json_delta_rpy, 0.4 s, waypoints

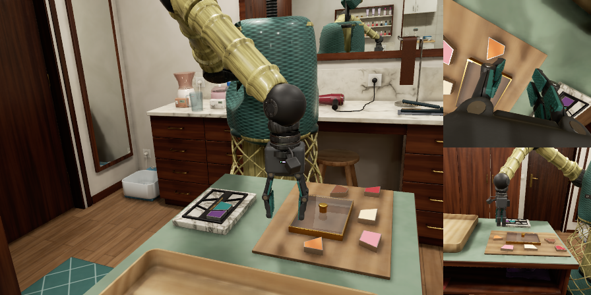R 828 -32 93, -1 -1 -100, -19 -98 1, 56. Base. Camera 1572 -104 464, -95 -8 -29, -6 100 -7

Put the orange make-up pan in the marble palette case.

{"arm": {"position": {"x": 28.9, "y": 57.8, "z": -18.6}, "rotation": {"roll": -0.3, "pitch": -0.4, "yaw": 2.2}}, "base": {"forward": 0.1, "left": 0.0, "turn_left": 0.0}}
